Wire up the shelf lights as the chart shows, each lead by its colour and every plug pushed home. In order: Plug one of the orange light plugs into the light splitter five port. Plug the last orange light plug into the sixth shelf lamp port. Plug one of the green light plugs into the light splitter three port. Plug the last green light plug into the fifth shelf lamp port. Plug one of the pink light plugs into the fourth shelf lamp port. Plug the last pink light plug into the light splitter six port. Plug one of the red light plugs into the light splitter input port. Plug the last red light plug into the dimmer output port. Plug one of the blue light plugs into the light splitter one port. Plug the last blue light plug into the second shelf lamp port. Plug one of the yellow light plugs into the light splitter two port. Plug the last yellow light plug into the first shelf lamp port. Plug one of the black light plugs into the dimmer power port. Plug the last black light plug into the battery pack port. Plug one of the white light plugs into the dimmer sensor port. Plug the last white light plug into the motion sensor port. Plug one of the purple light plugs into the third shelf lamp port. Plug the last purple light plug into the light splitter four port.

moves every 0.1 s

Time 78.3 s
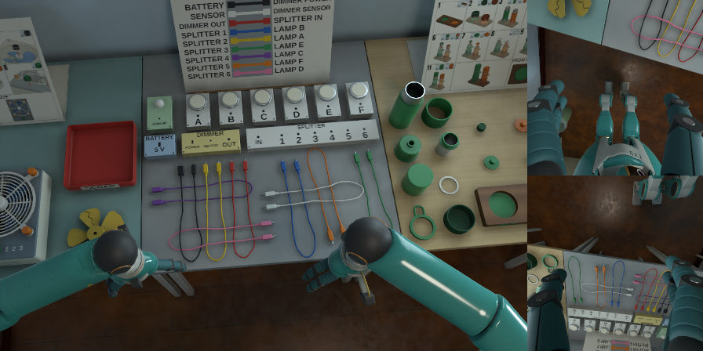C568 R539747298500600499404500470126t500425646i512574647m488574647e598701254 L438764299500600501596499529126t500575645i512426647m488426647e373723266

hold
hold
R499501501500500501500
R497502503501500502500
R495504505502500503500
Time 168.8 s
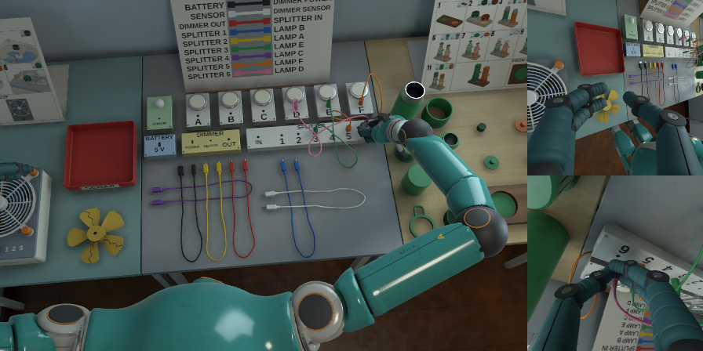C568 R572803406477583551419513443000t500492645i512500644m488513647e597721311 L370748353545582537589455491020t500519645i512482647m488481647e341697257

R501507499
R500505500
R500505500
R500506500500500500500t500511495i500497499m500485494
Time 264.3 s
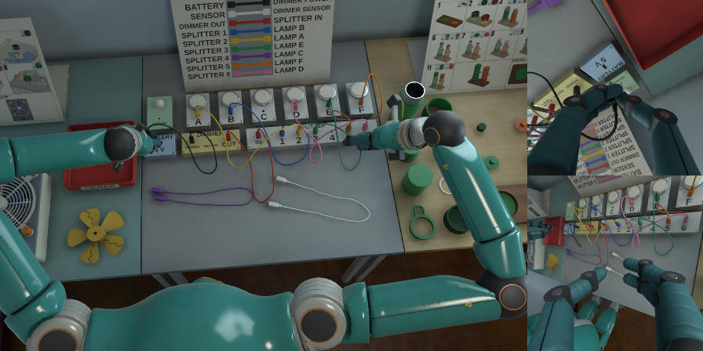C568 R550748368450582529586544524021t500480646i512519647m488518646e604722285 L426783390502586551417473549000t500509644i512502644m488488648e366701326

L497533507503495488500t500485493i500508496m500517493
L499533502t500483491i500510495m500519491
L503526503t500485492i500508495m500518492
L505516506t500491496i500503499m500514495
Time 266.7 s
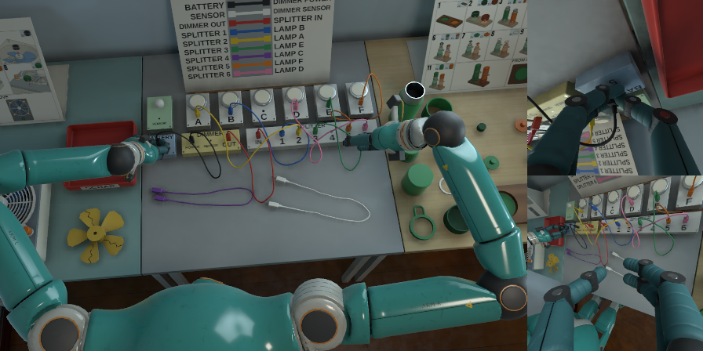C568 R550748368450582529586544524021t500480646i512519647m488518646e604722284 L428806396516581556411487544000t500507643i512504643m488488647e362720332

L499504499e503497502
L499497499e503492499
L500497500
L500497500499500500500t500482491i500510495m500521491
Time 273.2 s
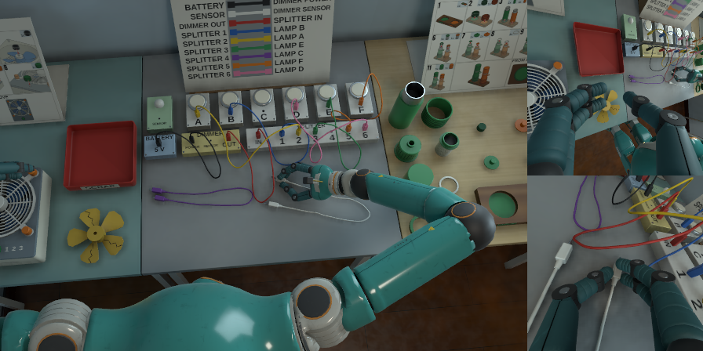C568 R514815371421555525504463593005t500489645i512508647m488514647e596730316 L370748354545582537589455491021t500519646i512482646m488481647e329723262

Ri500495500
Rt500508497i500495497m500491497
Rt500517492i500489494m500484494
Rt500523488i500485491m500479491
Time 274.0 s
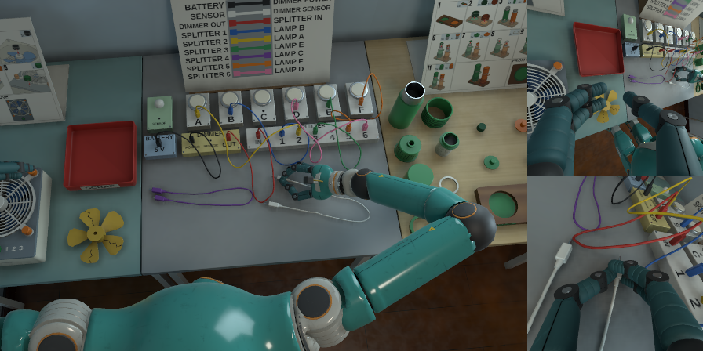C568 R515814371421556526504463593000t500494643i512499643m488514647e596730316 L370748354545582537589455491021t500519646i512482646m488481647e329723262

R510482503500499500500t500510495i500496498m500483493
R514471507503497499500t500505498i500501500m500487495
R516463511507495497500
R511462516513490493500i500499499
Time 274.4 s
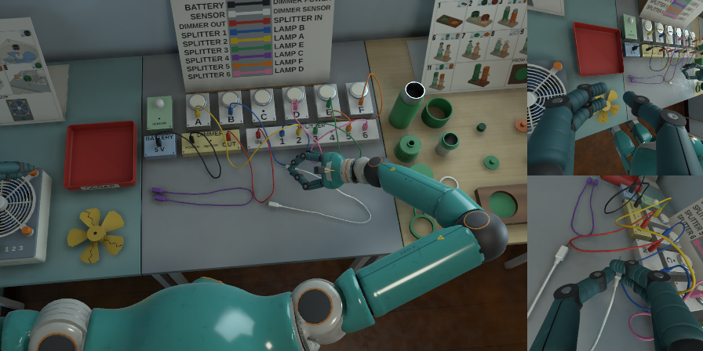C568 R520802374421556525500458591000t500492644i512501644m488513647e598724310 L370748354545582537589455491021t500519646i512482646m488481647e329723262

R505464519519486490500t500507497
R500469521522483488500
R496474520523482488500
R491479519523481488500
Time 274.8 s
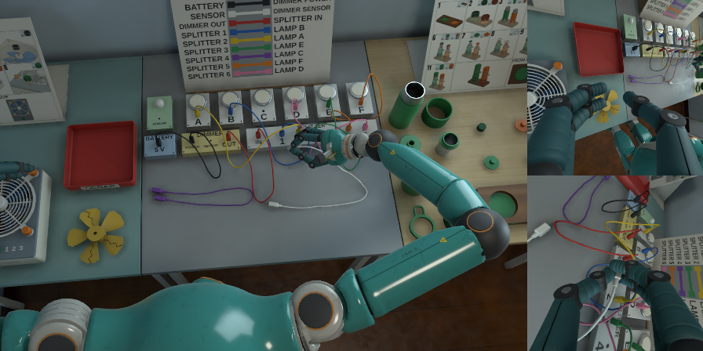C568 R521788384425562525467433566000t500492644i512501643m488513647e597720310 L370748354545582537589455491021t500519646i512482646m488481647e329723262

R489481519523480487500
R488484518523480487500
R486485517523480488500
R484487516523479488500e488493517
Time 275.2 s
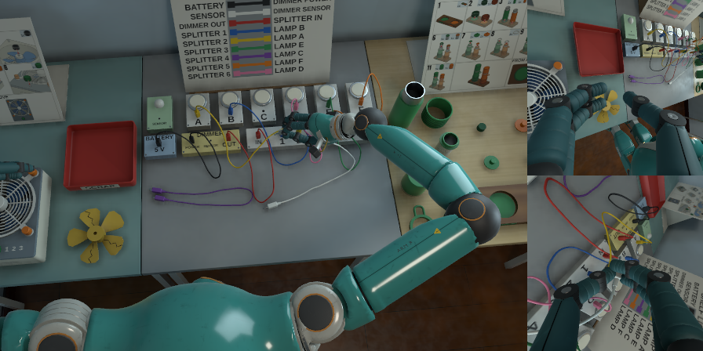C568 R516782391429566524441426531000t500492644i512501643m488513647e593718316 L370748354545582537589456491021t500519646i512482646m488481647e329723262

R483489515522478487500
R482490514521478487500
R481491514521478488500
R479493512521478488500
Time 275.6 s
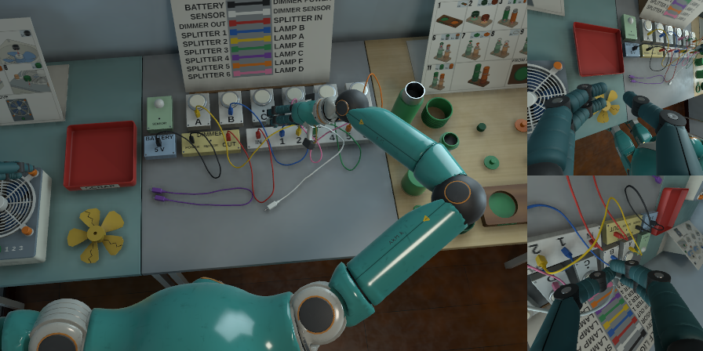C568 R507777398435572524424438479000t500492644i512501643m488513647e587716324 L370748354545582537589456491021t500519646i512482646m488481647e329723262

R478494512521477488500
R477495511520477488500
R476496509519477487500t500508496i500497499m500486494
R474497507519476487500t500507497i500498499m500487495
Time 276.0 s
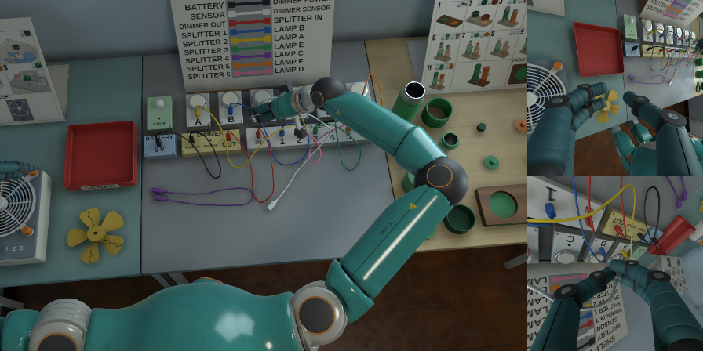C568 R497775403441577524431466437000t500492644i512501643m488513647e580715332 L370748354545582537589456491021t500519646i512482646m488481647e329723262

R472498507518476488500
R470501505517476488500t500508496m500489496
R469504503517475488500e475496518
R467508500517476489500e474498518
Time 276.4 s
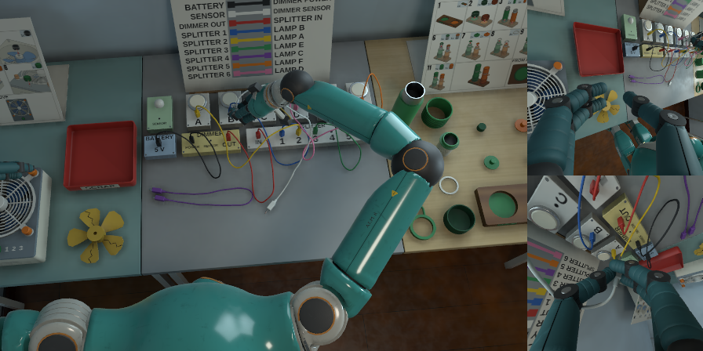C568 R484776404446581523457496410000t500493644i512501643m488514647e570713340 L370748354545582537589456491021t500519646i512482646m488481647e329723262

R465513498515477490500e474500517
R464523494512481491500
R466533491509486493500
R475540491505492497500
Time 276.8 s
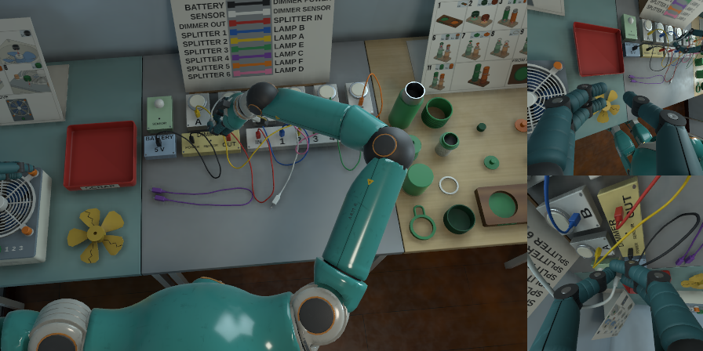C568 R469788402450584522483516403000t500493644i512501643m488514647e558715348 L370748354545582537589455491021t500519646i512482646m488481647e329723262

R487539494
R495532496
R499522498
R501511500
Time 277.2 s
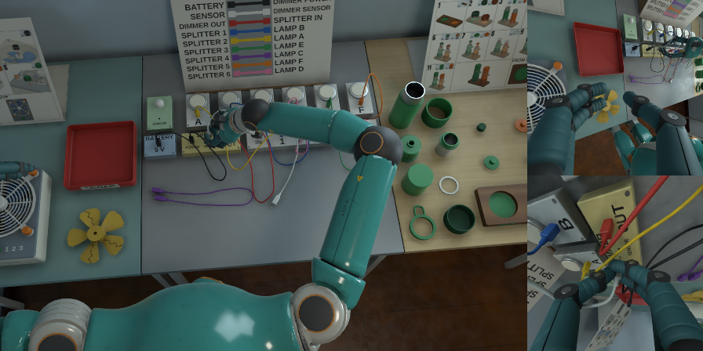C568 R467800400450583522483516403000t500493644i512501643m488514647e554720351 L370748354545582537589456491021t500519646i512482646m488481647e329723262

hold
R500500500
hold
hold
R500504500502500499500
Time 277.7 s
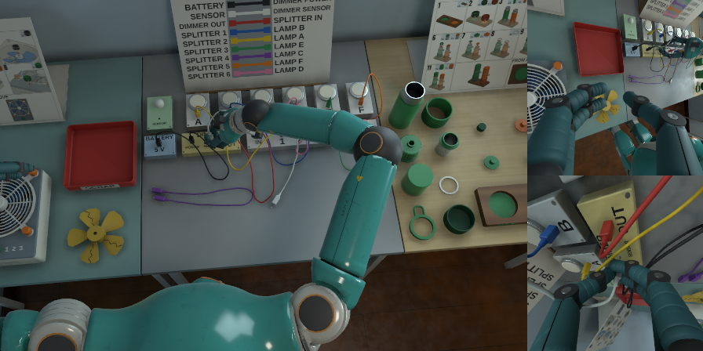C568 R467800400450583523483516403000t500493644i512501643m488514647e554721351 L370748354545582537589455491021t500519646i512482646m488481647e329723262

R500508501503500499500
R500508501
R500507500e497499501
R500506500
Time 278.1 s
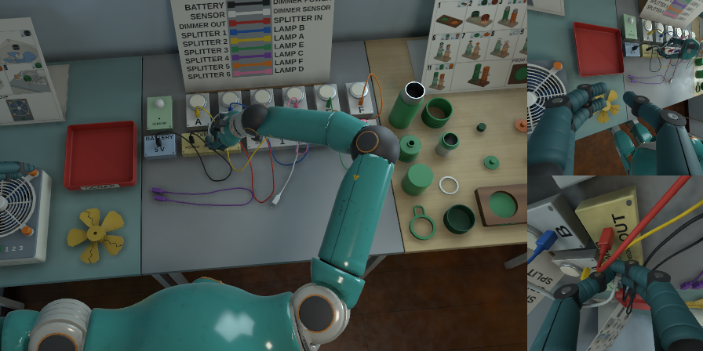C568 R467804401450583525483519403000t500493644i512501643m488514647e553721352 L370748354545582537589455491021t500519646i512482646m488481647e329723262

R500504500
R501505500
R501506500t500510495i500497498m500487495
R500509500t500513494i500495498m500485494
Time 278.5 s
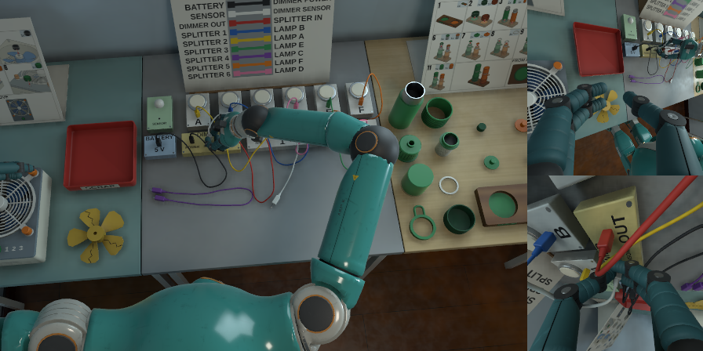C568 R467805401450583525483519403000t500493643i512501643m488513647e553721352 L370748354545582537589455491021t500519646i512482646m488481647e329723262

R500511500t500515493i500493497m500483493
R501511500t500517491i500492496m500481492
R501514499t500518490i500490495m500479491
R501516499t500519489m500478491
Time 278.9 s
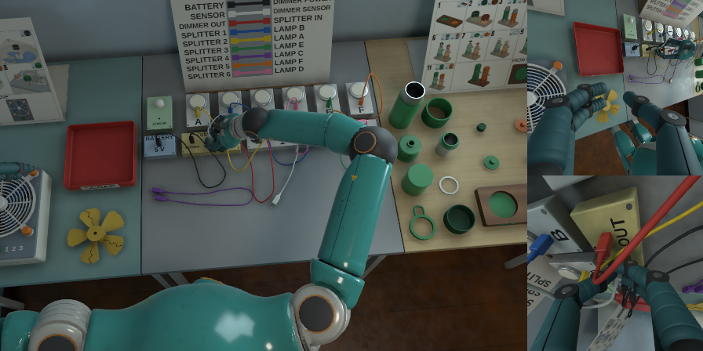C568 R467807401449582525483520403000t500494643i512499643m488513647e552722352 L370748353545582537589455491021t500519646i512482646m488481647e329723262

R502517499i500490494
R501514499
R501513499499500498500
R501507499
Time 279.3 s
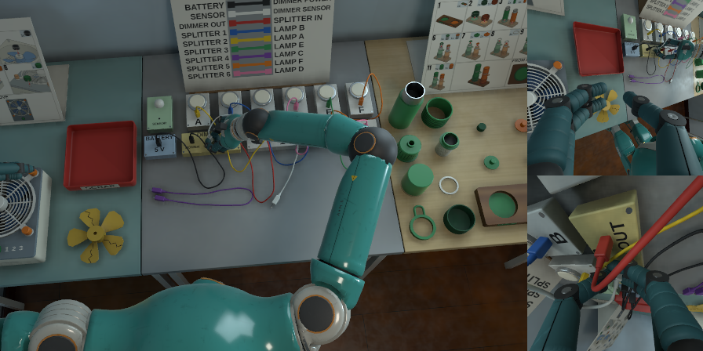C568 R467808401449582526483520403000t500494643i512499642m488513647e552723353 L370748353545582537589456491021t500519646i512482646m488481647e329723262

R501500499
R501500499
hold
hold
